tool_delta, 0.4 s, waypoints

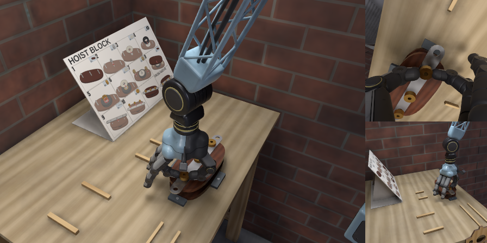R 14 633 548, -1 100 1, -99 -1 11, 21, tips 0 -24 157, 30 95 176, 0 21 159, -30 99 175. Camera 688, 1 63 78, 100 -2 0

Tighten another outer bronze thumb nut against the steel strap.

R500500500500500501504t500498500i500500500m500501500r500500500
